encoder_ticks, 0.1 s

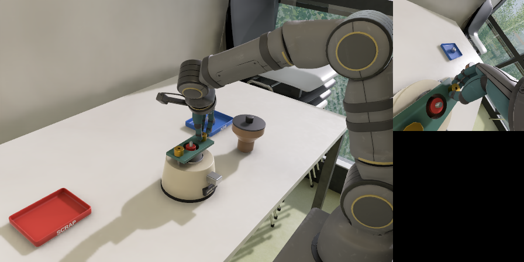R joints -9 13 -3 108 -42 61 103, 471 -53 873, 0 0 -100, 26 -97 0, 14, tips 12 25 104, 21 51 105, 3 52 105. Torso joints 421. Base. Camera 27 594 1334, 50 -71 -50, -79 -61 6
1941,2193,2017,3278,1567,2743,3225,14,12,25,104,21,51,105,3,52,105,421,0,0,2048

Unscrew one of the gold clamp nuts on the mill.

1996,2079,2011,3417,1549,2468,2908,0,16,51,93,18,38,100,4,39,99,421,0,0,2048
